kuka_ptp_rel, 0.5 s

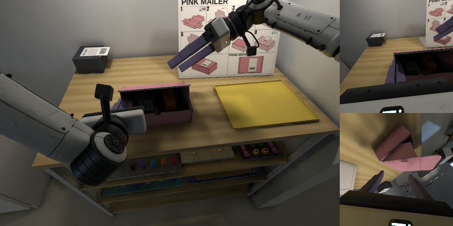R joints 89 38 -85 63 -44 71 -23, 594 -100 143, 3 80 -60, -67 46 59, 90. L joints 118 10 -133 131 -149 86 142, 506 77 90, 91 0 -42, 2 -100 4, 2. Torso joints 256. Head -8 48. Camera 148 -11 423, 66 -9 -74, -14 -99 0

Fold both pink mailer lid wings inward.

R: PTP_REL {A1 -6.04, A2 -14.17, A3 2.01, A4 -14.71, A5 2.76, A6 3.86, A7 -9.12}
L: GRIP(0.5)
